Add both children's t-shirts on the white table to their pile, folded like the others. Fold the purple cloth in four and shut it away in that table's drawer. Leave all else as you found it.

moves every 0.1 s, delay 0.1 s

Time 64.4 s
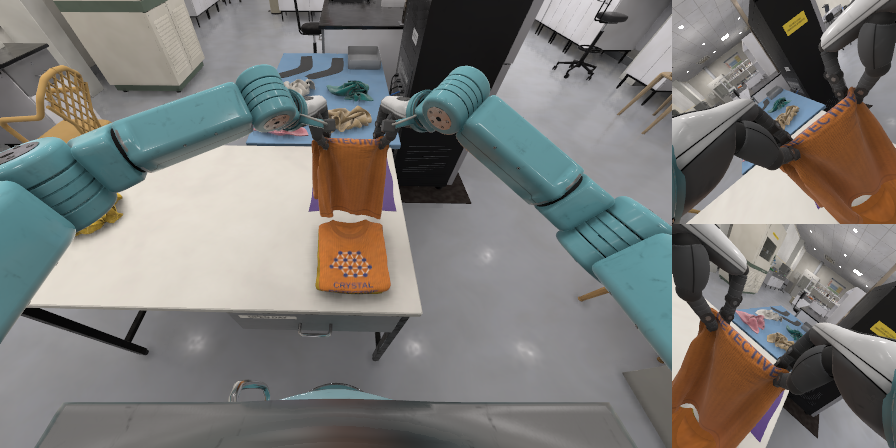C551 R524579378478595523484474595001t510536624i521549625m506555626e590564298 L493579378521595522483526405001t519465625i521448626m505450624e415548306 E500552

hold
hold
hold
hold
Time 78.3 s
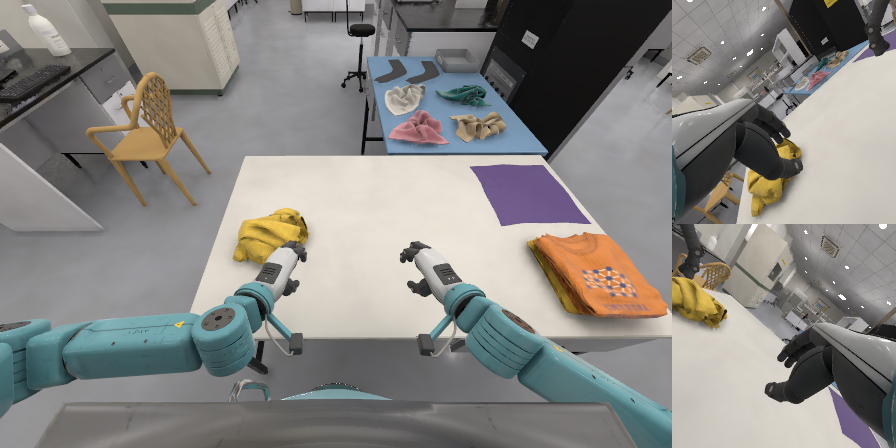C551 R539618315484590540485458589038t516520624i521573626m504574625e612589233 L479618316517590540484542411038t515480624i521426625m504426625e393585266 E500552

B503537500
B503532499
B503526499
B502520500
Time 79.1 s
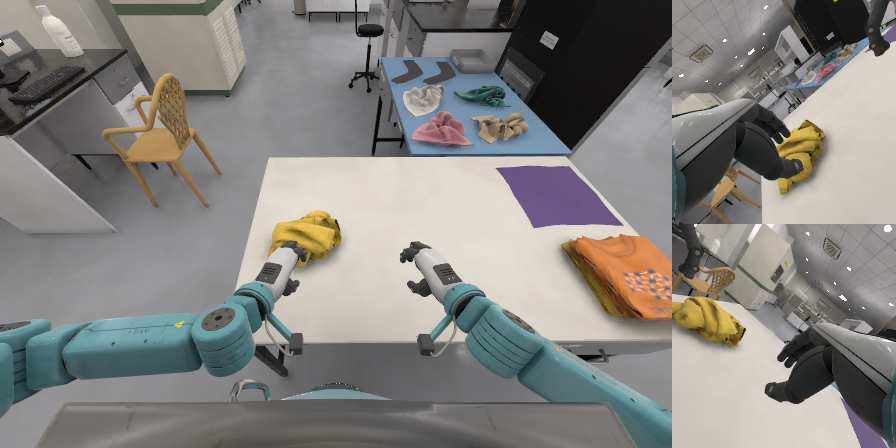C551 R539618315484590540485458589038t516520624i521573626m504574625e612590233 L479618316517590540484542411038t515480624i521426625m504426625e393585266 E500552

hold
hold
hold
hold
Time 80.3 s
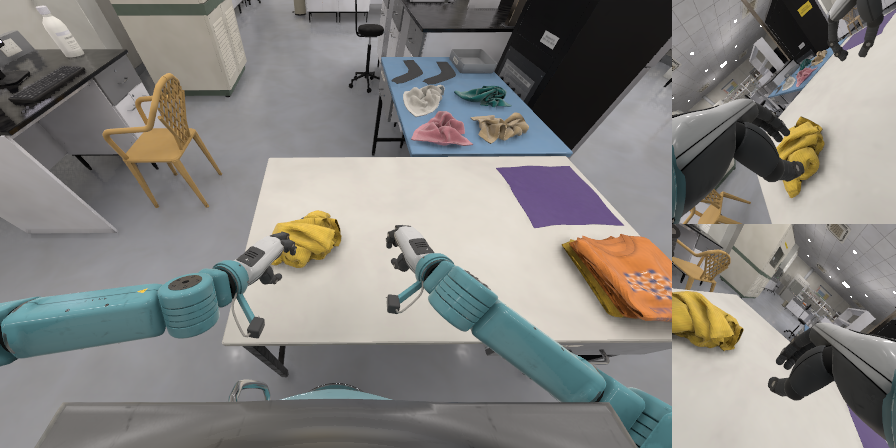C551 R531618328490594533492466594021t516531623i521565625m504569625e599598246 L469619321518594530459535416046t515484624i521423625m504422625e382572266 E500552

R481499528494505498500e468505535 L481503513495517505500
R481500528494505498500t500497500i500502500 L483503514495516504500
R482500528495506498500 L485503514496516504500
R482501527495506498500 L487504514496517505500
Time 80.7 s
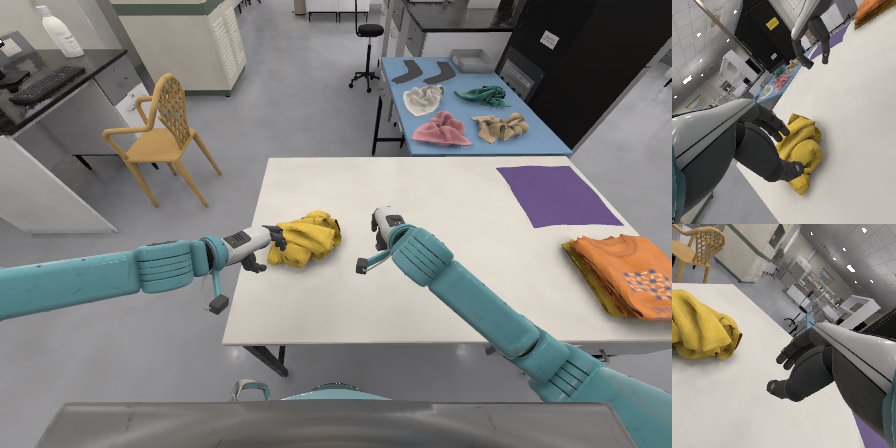C551 R523619340495597525498475597029t515525624i521569625m504569626e584601261 L462620327517596520438526426046t515484624i521423625m504422625e376559268 E500552

R481501525495506498500 L488504513496517505500e505467524
R482501523495505499500 L491504512496516504500e509462528
R484501521495504499500 L493504511496514504500e515458532
R487501518496504499500 L492504512497511505500e516466527
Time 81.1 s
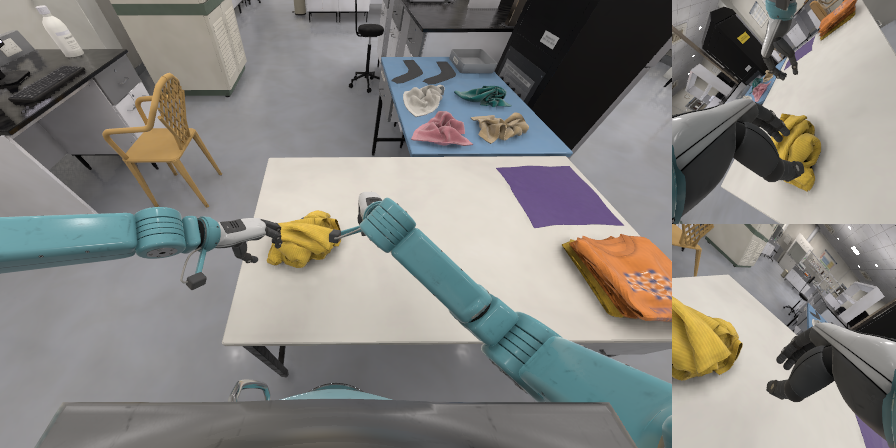C551 R516619350499598518505482598030t515524624i521569625m504569626e571600272 L457622331515598511421519442046t515484624i521423625m504422625e377546277 E500552

R489501514497504499500 L492504511498509504500e511484516
R489501512498504500500 L495504508498509503500
R489501512498504500500 L497504507499510503500
R488503515497505500500 L497507509499512503500
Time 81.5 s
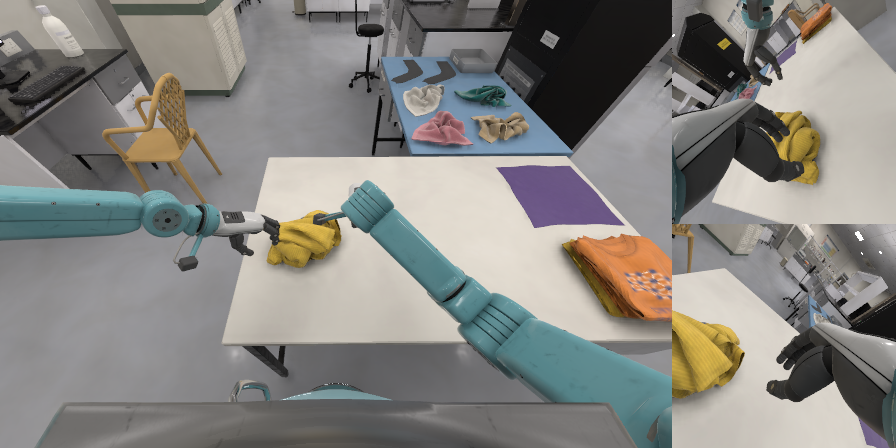C551 R511619356501599513511487599030t515524624i521569625m504569626e562596278 L454623336511599506412512453046t515484624i521423625m504422625e382538284 E500552

R485507518496506501500 L496512511499515504500
R481511519496507501500e477482518 L495516512498517504500
R480513519496507501500e480476522 L496519513499518504500
R481515519496507501500e481473523 L497521514499518504500
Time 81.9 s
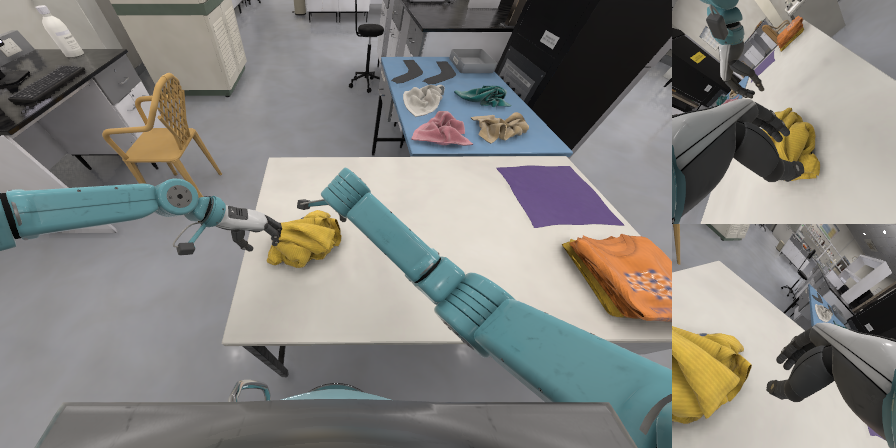C551 R504623363501600507520493598030t515524624i521569625m504569626e552591284 L452629340506600502404507473046t515484624i521423625m504422625e385547286 E500552

R481516519496507501500e477471522 L498523514499517505500
R484514515496506501500e477473517 L498520512499515504500
R488510511497505501500e480477512 L499515509500511503500
R494506506e488486507 L500509505500506502500
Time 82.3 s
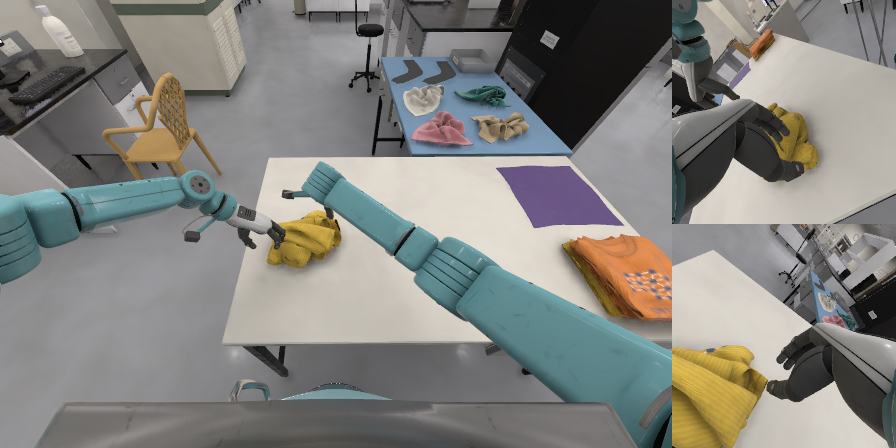C551 R497629370501600501529499596030t515524624i521569625m504569626e543580293 L451638345501600500400501496046t515484624i521423625m504422625e395556292 E500552

Re495495503
R500501500
hold
R500500500500501500500
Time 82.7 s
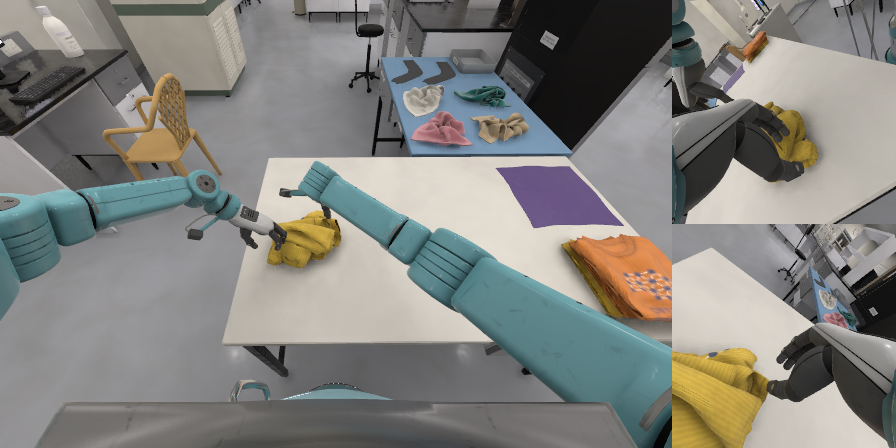C551 R496630371500600500530500595030t515524624i521569625m504569626e540576295 L451639346500600499400500499046t515484624i521423625m504422625e399557294 E500552

hold
hold
R500504500 L500503500500501500500
R500508500e500499502 L500505499
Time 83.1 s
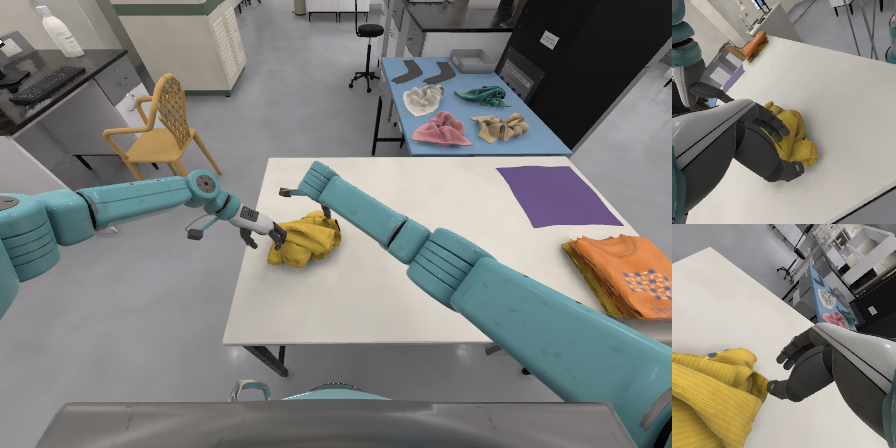C551 R496630371500600500531500595030t515524624i521569625m504569626e540576295 L451639346500600500400500499046t515484624i521423625m504422625e399557294 E500552

R500512500e500497503 L499509499500500500500
R500514501e499496503 L499510499
R500516501e496495502 L499511499
R499516501e494495501 L499512498
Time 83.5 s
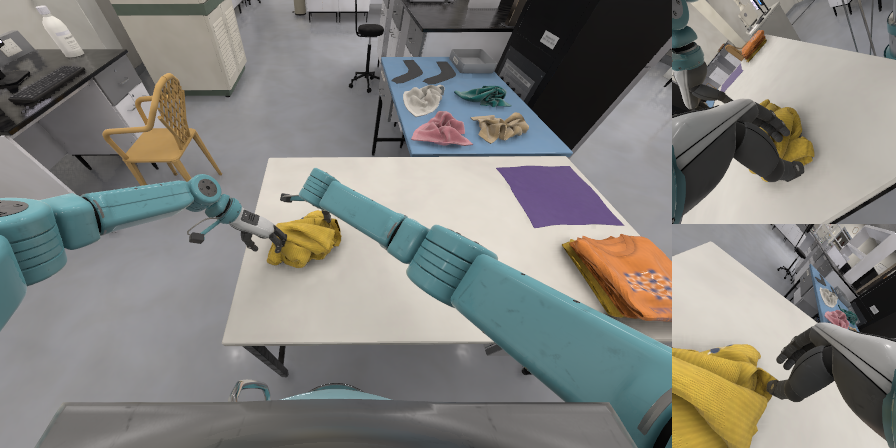C551 R496635371500600500531500595030t515524624i521569625m504569626e539575295 L451643346500600500400500500046t515484624i521423625m504422625e400559294 E500552

R500516501e492495500 L499512499
R500515501e491495500 L500512499
R500513501e491495499 L499510499
R500509501 L499507499
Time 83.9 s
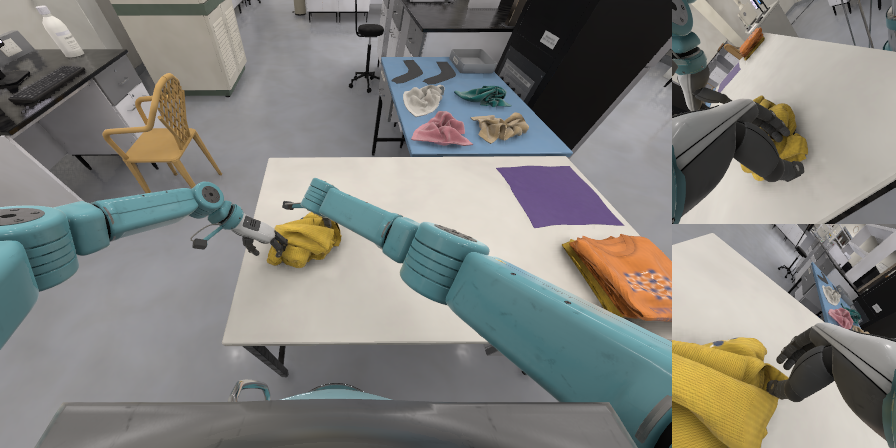C551 R496642372500600500531500595030t515524624i521569625m504569626e536573296 L451648345500600500400500500046t515484624i521423625m504422625e401562294 E500552

R500505501
hold
R500500500
hold
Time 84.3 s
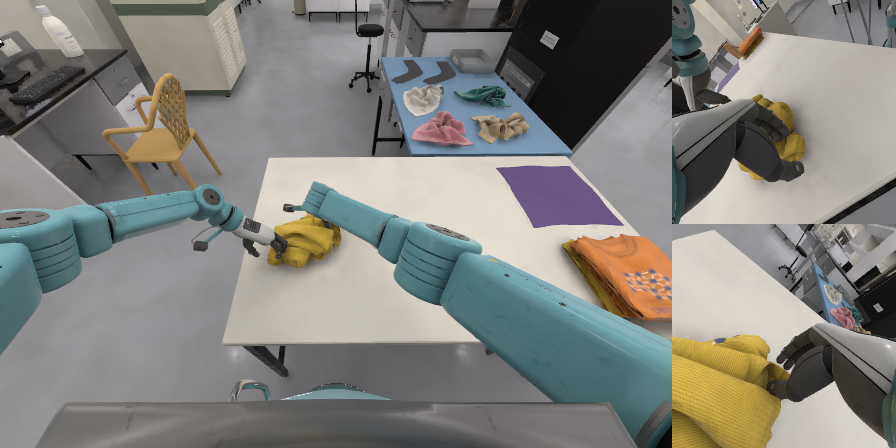C551 R496644372500600500531500595030t515524624i521569625m504569626e533572295 L451649345500600500400500500046t515484624i521423625m504422625e402563294 E500552

L500501500
hold
hold
Rt500503500i500498500m500497500
Rt500506500i500495500m500494500 L500501500
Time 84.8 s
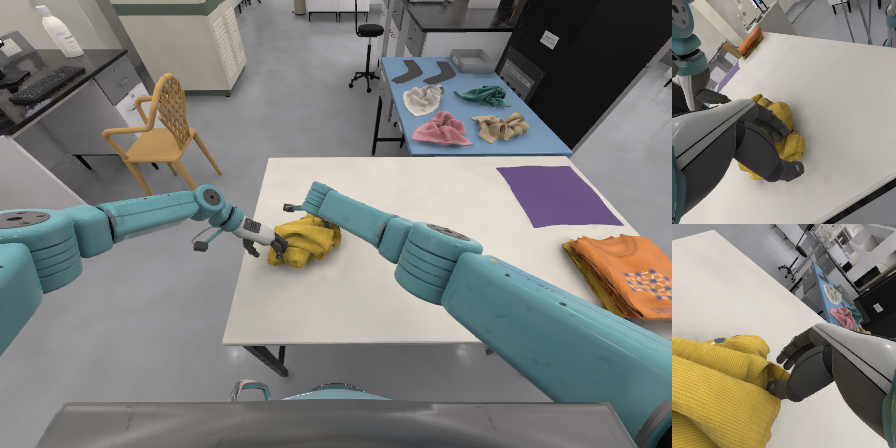C551 R496644372500600500531500595030t515524624i521569625m504569626e533572295 L451649345500600500400500500046t515484624i521423625m504422625e402564294 E500552

L500503500
Rt500505500i500495500m500494500 L500504499
Rt500504500i500495500m500494500 L500504499
Rt500504500i500495500m500494500 L500504500
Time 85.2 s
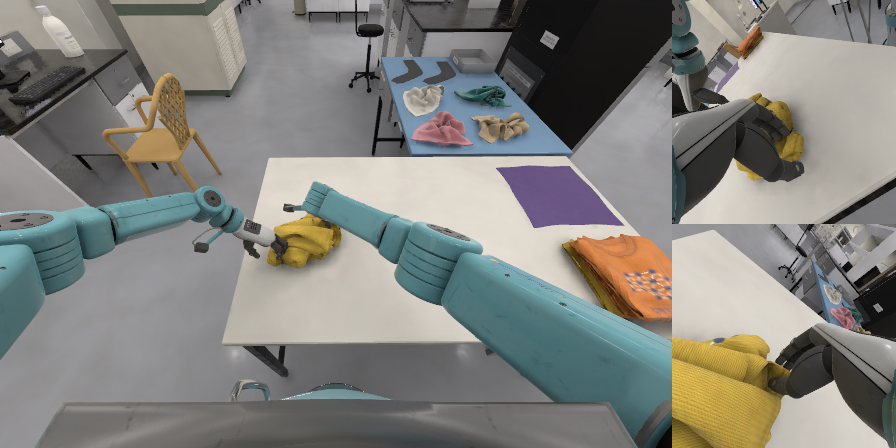C551 R496644372500600500531500595017t515530624i521564625m504562626e533572295 L451650345500600500400500500046t515484624i521423625m504422625e403564294 E500552

Rt500504500i500495500m500494499e502496503 L501505500
Rt500504500i500495500m500494499 L501505500
Rt500505500i500495500m500494500 L500504500
Rt500505500i500495500m500495500
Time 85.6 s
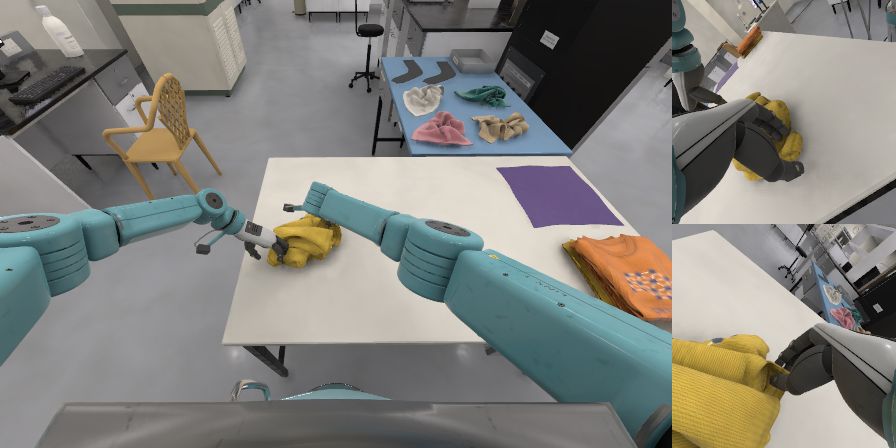C551 R496644372500600500531500595006t515535624i521558626m504555625e534571296 L451652345500600500400500500046t515484624i521423625m504422625e404565294 E500552

Rt500505500i500494500m500495500 Lm500501501
Rt500505500i500494500m500495500
Rt500505500i500494499m500495500
Rt500507499i500494498
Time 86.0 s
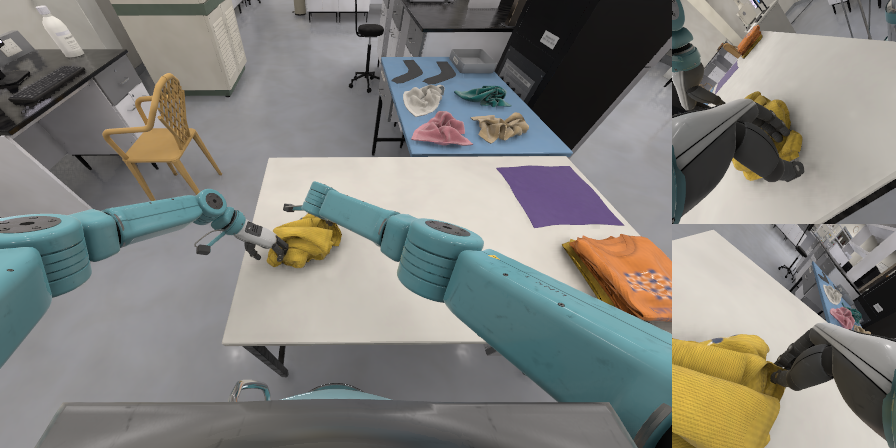C551 R496644372500600500531500595000t515538625i521553626m504550626e534571296 L451652345500600500400500500046t515484624i521423625m504423626e404566294 E500552

Rt500509497i499493498m500497498
Rt502522491i498485494m501492495
Rt504534483i497477489m501488493
Rt505538480i497475487m501487492
L500502500m500500499
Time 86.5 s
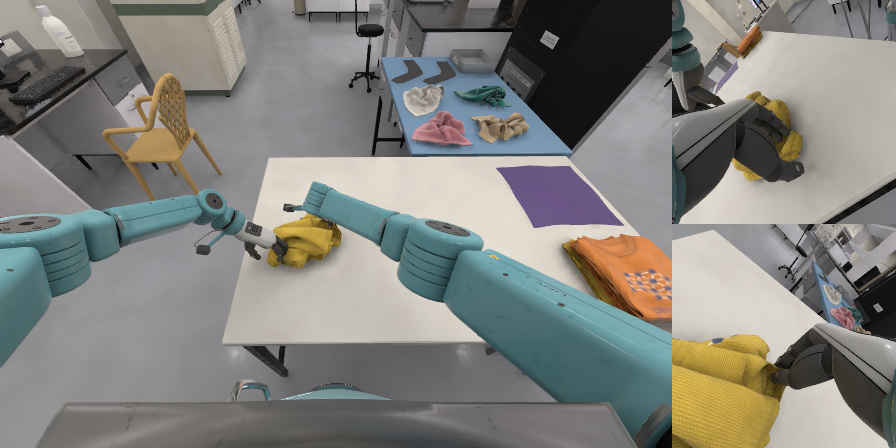C551 R496644372500600500531500595000t515539625i522551626m505549626e534571296 L451652345500600500400500500046t515484624i521423625m504423626e404566294 E500552

hold
L500502500
Ri497475487
L500502500
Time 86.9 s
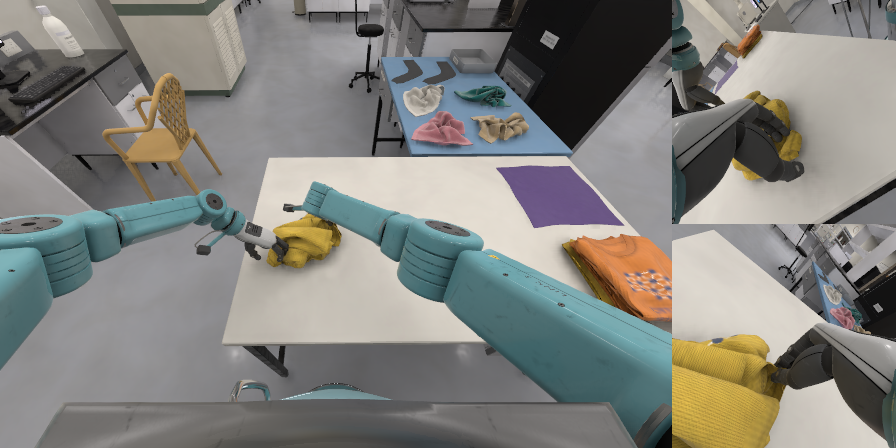C551 R496644372500600500531500595000t515540625i521551626m505548626e534571296 L451653345500600500400500500046t515484624i521423625m504423625e404566294 E500552

hold
Lm501500501
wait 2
Lt500498500i500501500m500501501
Lt500495500i500505500m499505500
hold
Lt500496500i500505500m500505500
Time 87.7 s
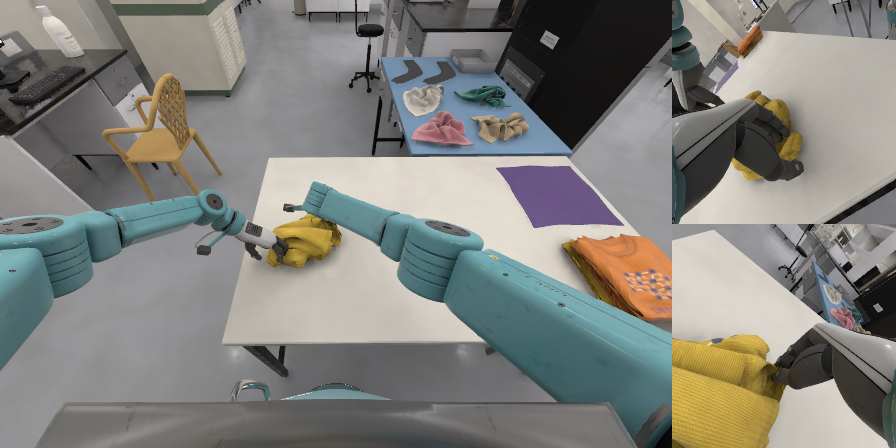C551 R496644372500600500531500595000t515540625i521551626m505548626e534571296 L451653345500600500400500500041t515481624i521426625m504425625e404566294 E500552

Lt500496500i500505500m500505500
Li500505500
Lt500496500i500505500m500504500
Lt500496500i500505500m500504500
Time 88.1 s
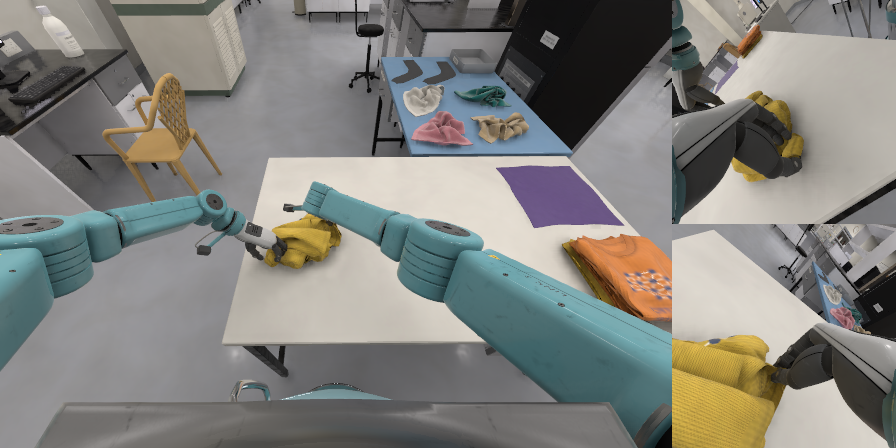C551 R496644372500600500531500595000t515540625i521551626m505548626e534571296 L451653345500600500400500500031t515477624i521432625m504430625e404566294 E500552

Lt500496500i500505500m500504500
Lt500496500i500505500m500504501
Lt500496500i500505500m500504501
L499502500t500496500i500505500m500504500
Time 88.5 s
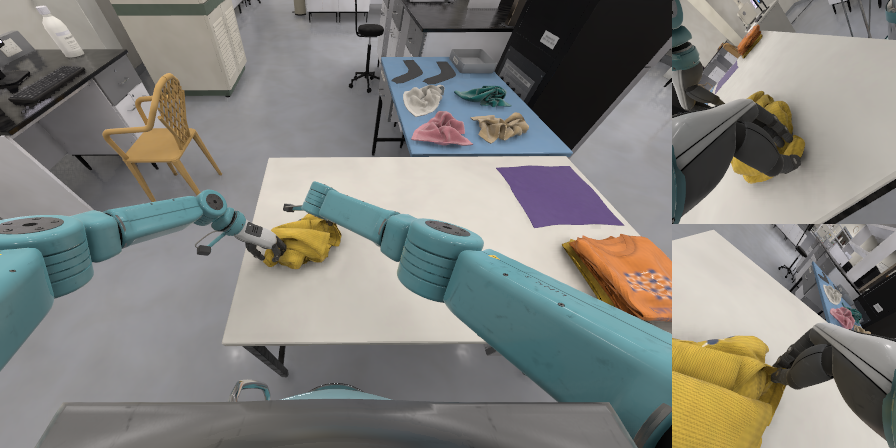C551 R496644372500600500531500595000t515540625i521551626m505548626e534571296 L451653345500600500400500500022t515473624i521438625m504434625e404566294 E500552

Lt500496500i500505500m500505500
Lt500496500i500505500m500505500
L500503500t500496500i500505500
Lt500496500i500506500m500504501
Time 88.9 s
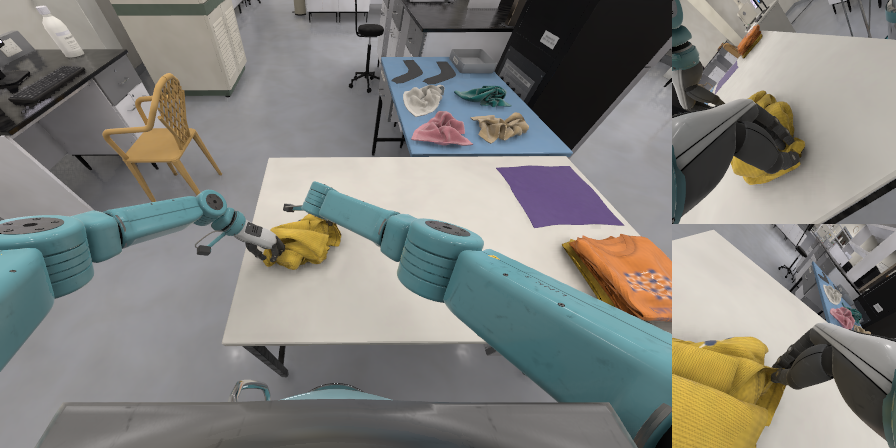C551 R496644372500600500531500595000t515540625i521551626m505548626e534571296 L451653345500600500400500500010t516468624i521444626m504440625e404566294 E500552

Lt500495500i500506500m500504501
Lt500495500i500506499m500504501
Lt500495500i500506498m500504500
Lt500495500m500504501
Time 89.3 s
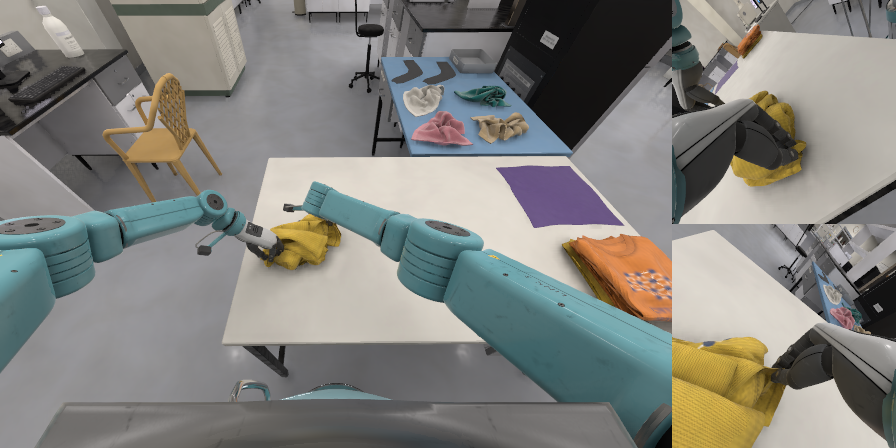C551 R496644372500600500531500595000t515540625i521551626m505548626e534571296 L451653345500600500400500500001t516464625i521449626m504445625e404567294 E500552

Lt500493500m500504501
Lt500497499m500504500
Lt500492497i499503499m500501499
Lt502479492i498512495m500505497
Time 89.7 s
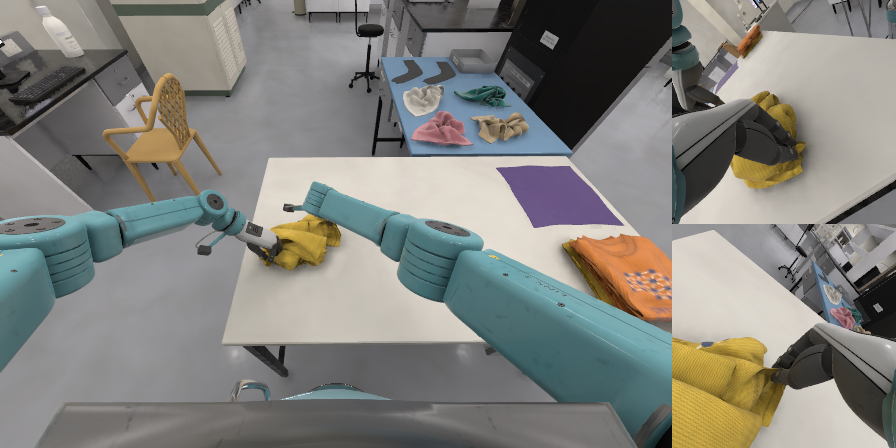C551 R496644372500600500531500595000t515540625i521551626m505548626e534571296 L451653345500600500400500500000t515463626i522450625m504449625e404566294 E500552

Lt504467485i497519491m501508496
Lt505462481i497524488m501510495
hold
hold
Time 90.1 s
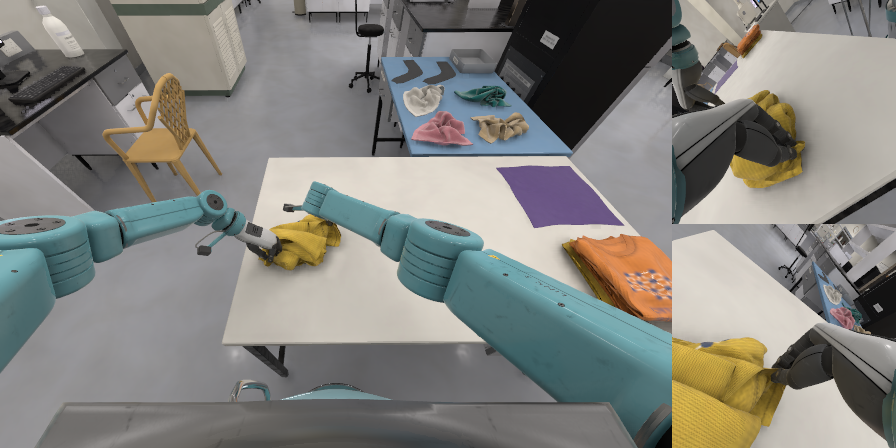C551 R496644372500600500531500595000t515540625i521551626m505548626e534571296 L451653345500600500400500500000t515461625i522450626m505450624e404567294 E500552

hold
hold
L500503499
hold
hold
L499502499
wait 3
L500503500
hold
hold
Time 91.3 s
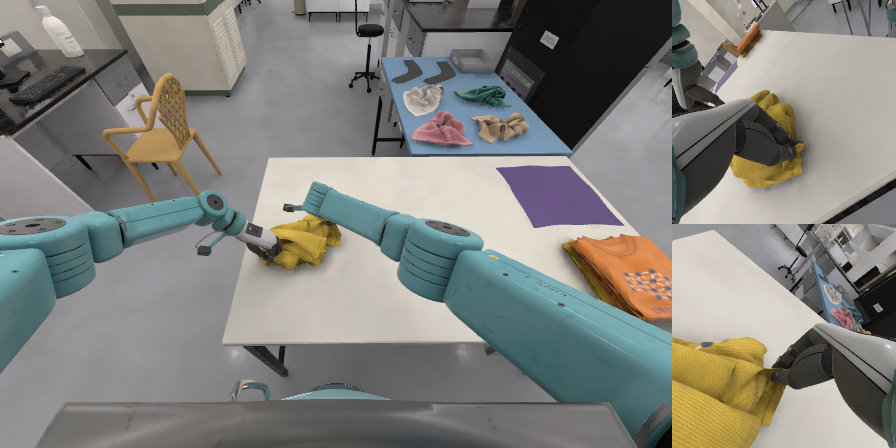C551 R496644372500600500531500595000t515540625i521551626m505548626e534571296 L451654345500600500400500500000t514461625i522450626m505451624e404567294 E500552

L499502499
hold
hold
hold
R503494499500498500500 L499496499500499500500
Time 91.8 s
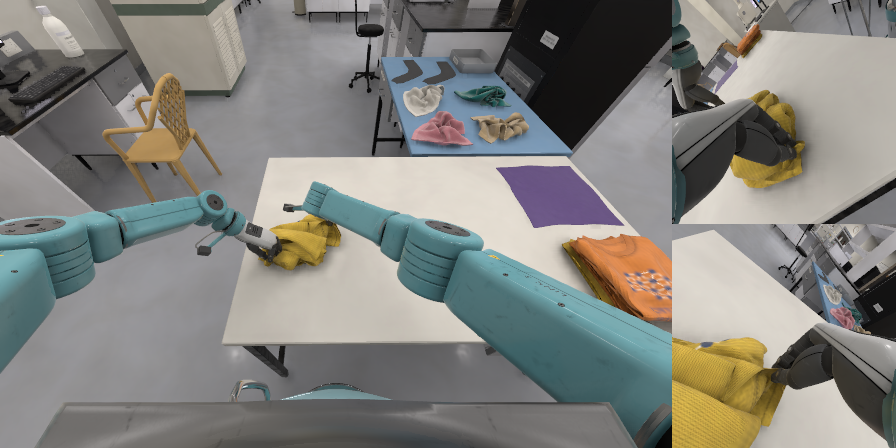C551 R496644372500600500531500595000t515540625i521551626m505548626e534571296 L451653345500600500400500500000t514461625i522450626m505451624e404567294 E500552

R507487496500497500500e534500511 L498489499
R514480493500496500500 L497479500500498500500
R517475490499495500500 L497471500500497500500
R519472489499494501500 L497468500500496500500
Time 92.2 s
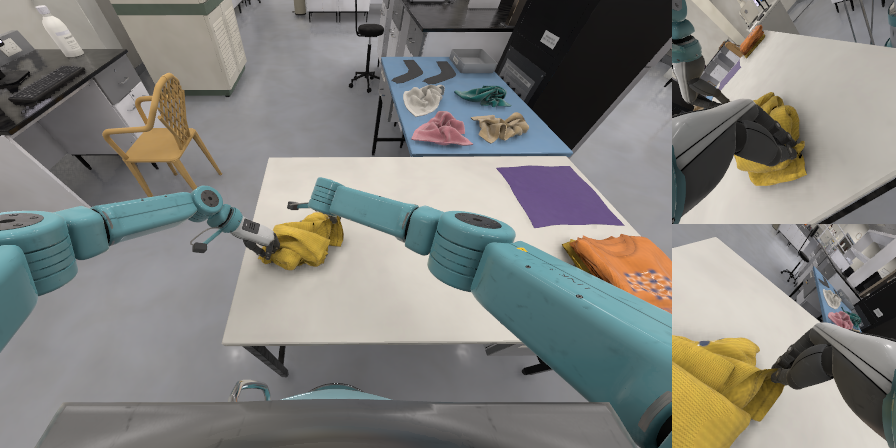C551 R500638369500600501527499596000t515540625i521551626m505548626e545571299 L450647345500600500400500497000t514461625i522450626m505451624e401563293 E500552

R519471489499493501500 L498468500500496500500
R519472489500493500500 L498468500500495500500e485477497
R519472488500493500500 L499468500500494499500e485477496
R519472487501492500500 L499468500500492498500e485480494
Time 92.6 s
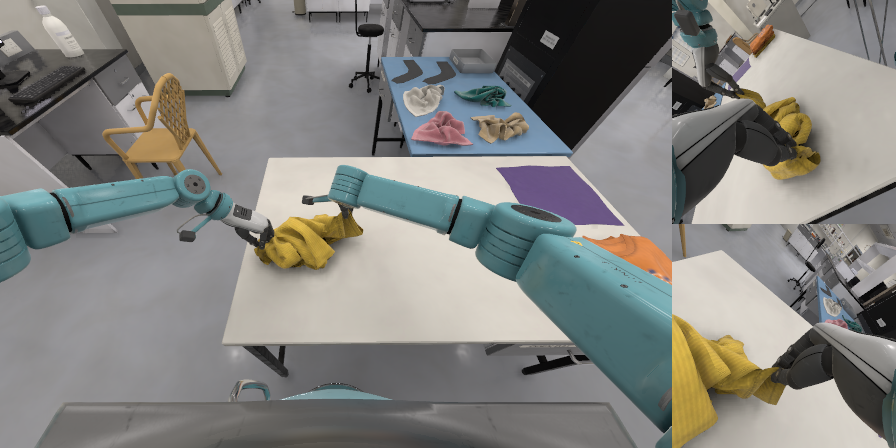C551 R508624364500600501516499599000t515540625i521551626m505548626e568568302 L449632345500600501401500489000t514461625i522450626m505451624e392552291 E500552

R519473488502492500500 L500469499500490497500e485483492
R519473488503491500500 L500469500501489497500e484481489
R519474487502491500500 L499469499501490497500e485481489
R520474486502491500500 L499469499501490497500
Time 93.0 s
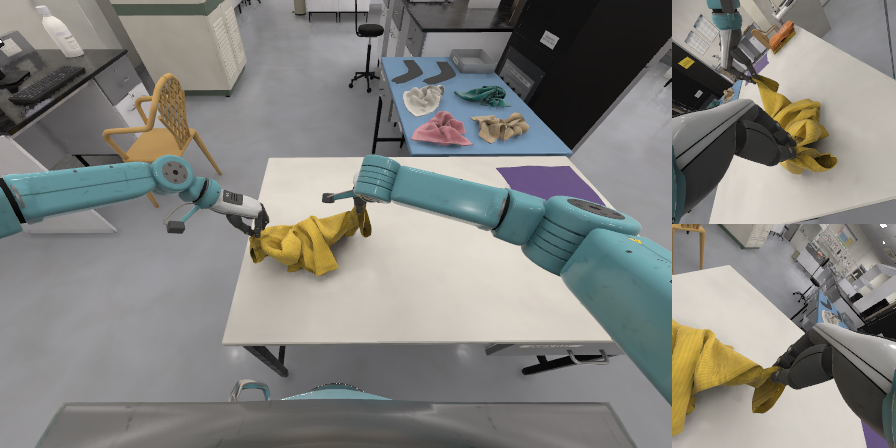C551 R515615360499600504505496600000t515540625i521551626m505548626e579566301 L449621345503600502403504477000t514461625i522450626m505451624e387546288 E500552

R520474486502492500500 L500469500501490497500
R520474486503492500500 L500469500500490497500
R520474487502491500500 L500469500500490498500
R520474487502491500500 L500469500501490498500
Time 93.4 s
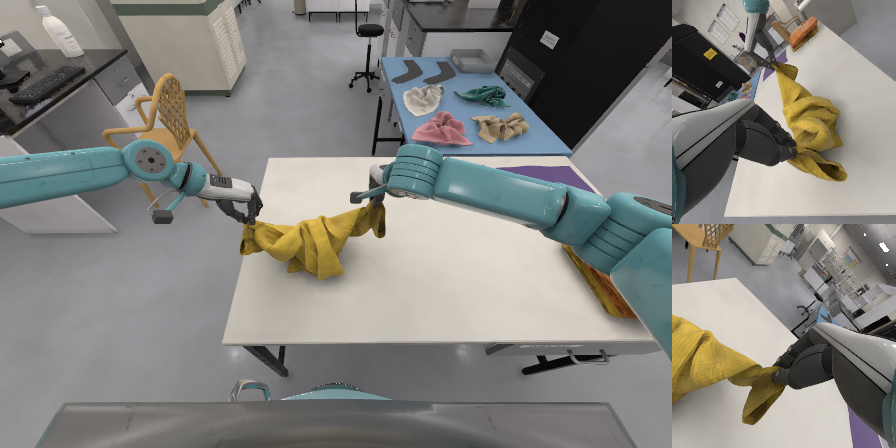C551 R524604354498600508492492599000t515540625i521550626m505548625e593561297 L449608345507600503408508463000t514460625i522450626m505451624e382539284 E500552

R520475486502492500500 L500469499501490497500e491482489
R520476485503492501500 L499470499501489497500
R520476485502492501500 L500470499501490497500
R517480487502493500500 L500476499501492498500
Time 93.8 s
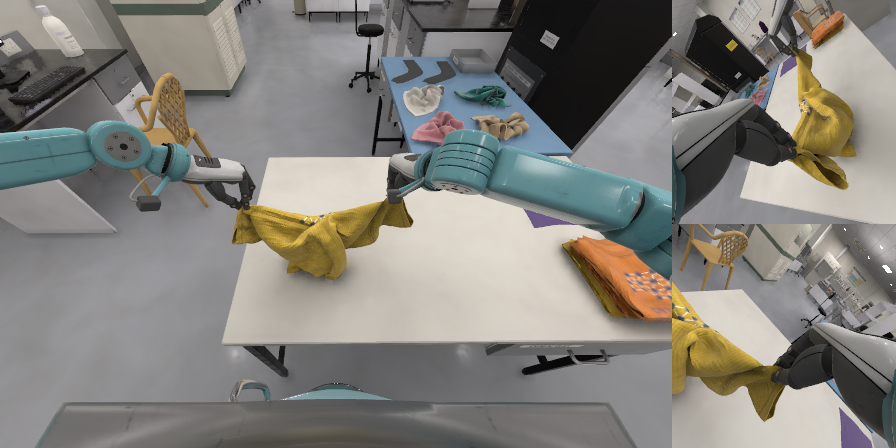C551 R532593348497599512480488597000t515540625i521550626m505548626e605555291 L449595344510599507415512449000t514460625i522450626m505451624e378532279 E500552

R512486491501495500500 L500483500500494499500
R506494496500497500500 L499491500
hold
R500500500 L500500500
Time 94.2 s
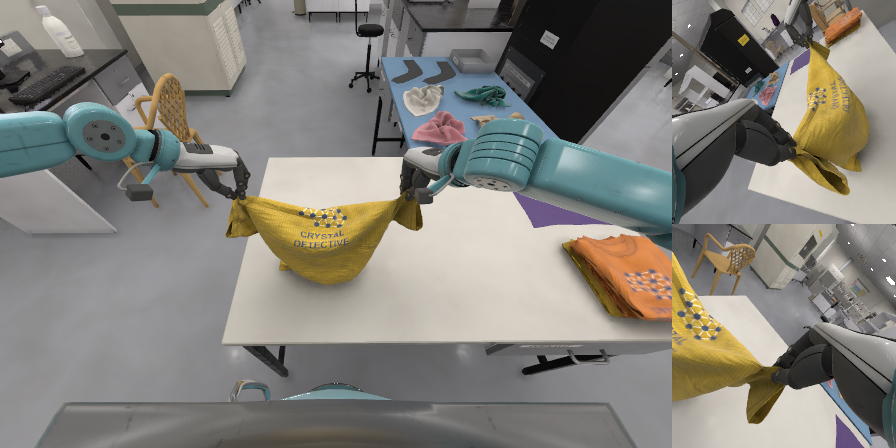C551 R536588345496599513474486596000t515540625i521550626m505548626e612552286 L449588344511599507419513443000t514460625i522450626m505451624e376529276 E500552

hold
hold
hold
hold
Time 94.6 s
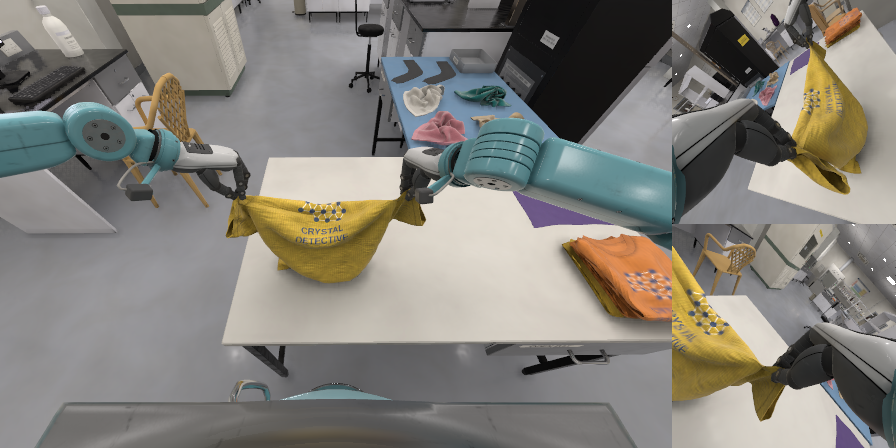C551 R536588345496599513474487596000t515540625i521550626m505548626e612552286 L449588344511599507419513443000t514460625i522450626m505451624e376529276 E500552

hold
hold
hold
hold
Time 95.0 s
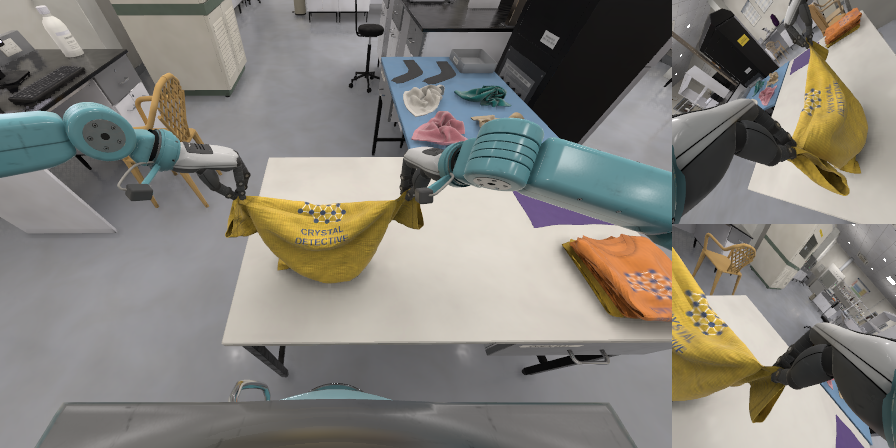C551 R536588345496599513474487596000t515540625i521550626m505548626e612552286 L449588344511599507419513443000t514460625i522450626m505451624e376529276 E500552

hold
hold
hold
hold
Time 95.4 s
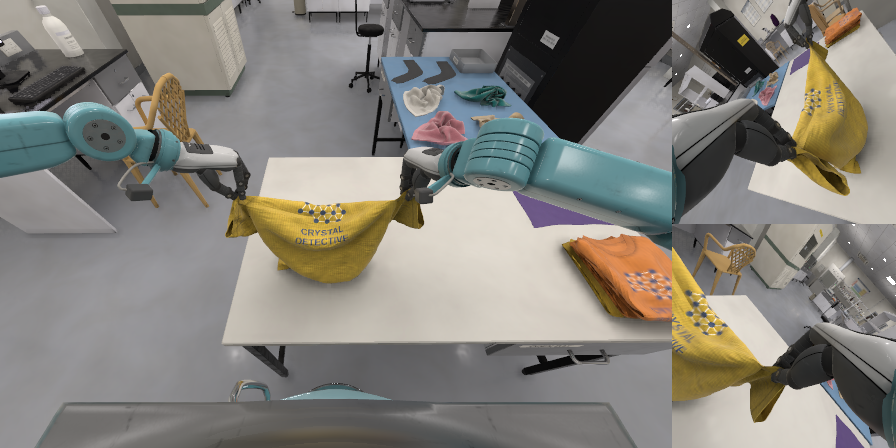C551 R536588345496599513474487596000t515540625i521550626m505548626e612552286 L449588344511599507419513443000t514460625i522450626m505451624e376529276 E500552

hold
hold
hold
hold
hold
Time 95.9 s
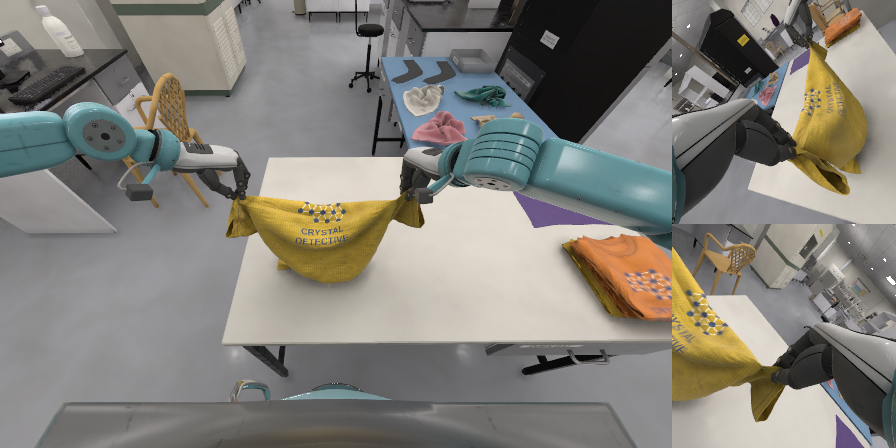C551 R536588345496599513474487596000t515540625i521550626m505548626e612552286 L449588344511599507419513444000t514460625i522450626m505451624e376529276 E500552

hold
hold
R503494498501499500500 L501494498501498499500
R505488496502498500500 L501488496502496498500
R508481493504497501500 L502481493503494497500
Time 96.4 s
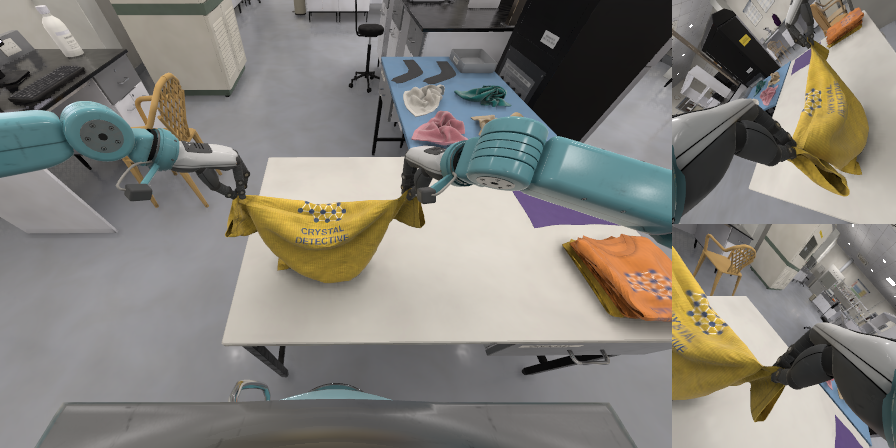C551 R537586344496599514473486595000t515540625i521550626m505548626e613551286 L449587344512599508420515442000t514460625i522450626m505451624e376528276 E500552

R510476491504497502500 L502476491503493497500
R511473490504496502500 L503473490503492497500e493489485
R511473490505496501500 L503472490504492496500
R511474490505496501500 L503472490504492496500
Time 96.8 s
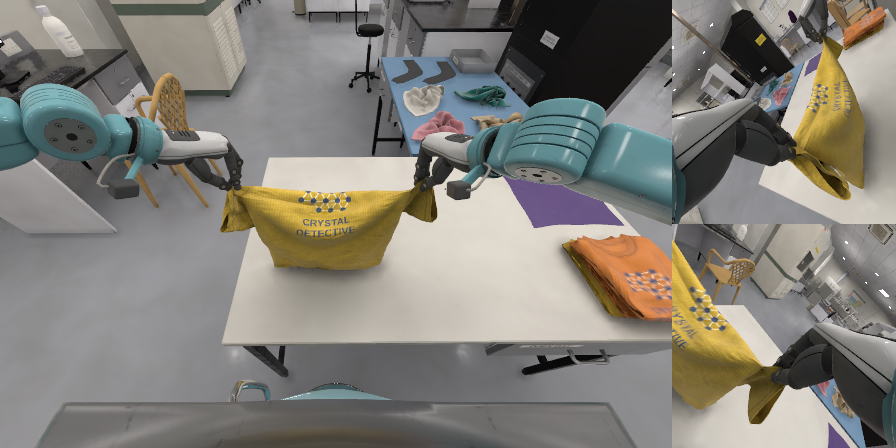C551 R541576341493598519469479593000t515540625i521550626m505548625e618547281 L450577340515598514427521435000t514460625i522450626m505451624e373525271 E500552

R510474490504496502500 L503473490503492496500
R510473490504496502500 L503473491503492497500
R511473490505496502500 L503473491503492497500
R511474490505496501500 L503474490503492497500
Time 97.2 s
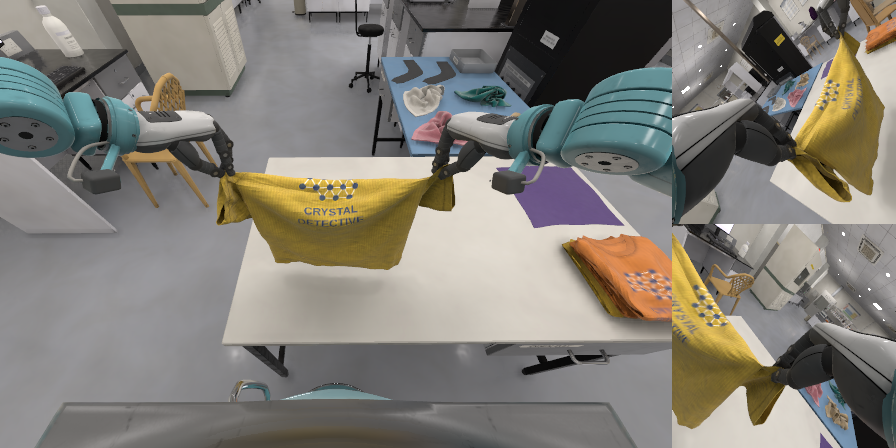C551 R545565337489596526464472589000t515540625i521550626m505548625e624543274 L451565337518596522436528428000t514460625i522450626m505451624e371524265 E500552

R510475491504496501500 L503474490503492496500
R509479493503497501500 L503478492503493497500
R506485495502497501500 L502485495502495498500
R504492497 L501492498
